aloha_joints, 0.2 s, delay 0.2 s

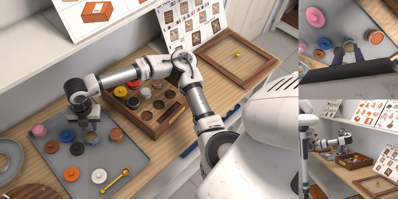R joints 37 100 -85 105 -78 92 -66, 703 142 84, -1 1 -100, -71 -71 0, 31. Torso joints 562. Base. Camera 205 351 967, 39 -42 -82, -73 -68 1
[0.640, 1.741, -1.481, 1.835, -1.370, 1.608, -1.148, 0.28, 0.562, 0.000, 0.000, 0.000]

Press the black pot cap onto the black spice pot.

[0.464, 1.734, -1.521, 1.742, -1.392, 1.583, -1.072, 0.28, 0.562, 0.000, 0.000, 0.000]
